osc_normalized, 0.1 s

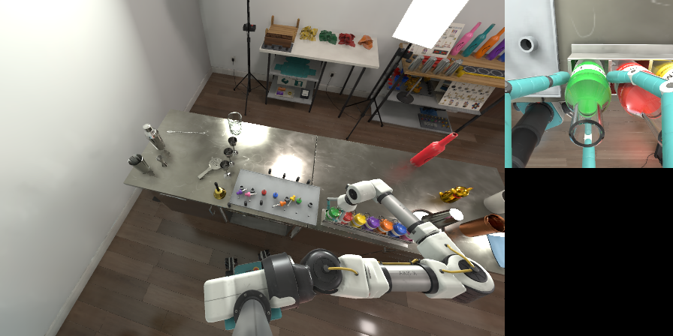R 267 -510 113, 0 1 -100, -82 -57 -1, 54, tips 0 -34 199, 29 16 200, -29 16 200. Base. Camera 37 -26 1148, 49 -8 -87, -17 -98 -1

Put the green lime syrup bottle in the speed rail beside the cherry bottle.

[0.001, 0.000, 0.084, 0.000, 0.000, 0.000, 0.32, 0.000, -0.016, 0.000, 0.015, 0.008, 0.000, -0.012, 0.008, 0.000, 0.000, 0.000, 0.000]
